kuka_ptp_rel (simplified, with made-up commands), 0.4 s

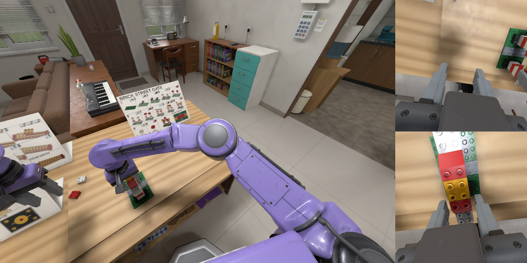R joints 105 -20 68 63 -39 -87 78, 431 185 135, 0 0 -100, 40 -92 0, 45. L joints 168 1 -26 120 22 -57 6, 393 396 240, 0 0 -100, 35 -94 0, 45. Torso joints 713. Base. Camera 129 -20 673, 69 -18 -70, -25 -97 0

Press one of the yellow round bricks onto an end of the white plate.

R: PTP_REL {A1 7.32, A2 6.05, A3 3.42, A4 5.28, A5 5.92, A6 -5.18, A7 2.41}
L: PTP_REL {A1 0.14, A2 -0.13, A3 0.05, A4 0.01, A5 0.06, A6 -0.18, A7 0.13}
SET_torso({t1 -0.8})
